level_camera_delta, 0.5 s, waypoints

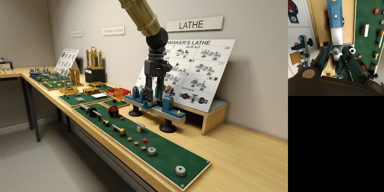R 49 198 674, 0 100 -1, -93 0 -37, 30. Base. Camera 305, 1 29 96, 100 -3 0

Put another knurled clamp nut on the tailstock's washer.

R511449437500480500500 B500500500
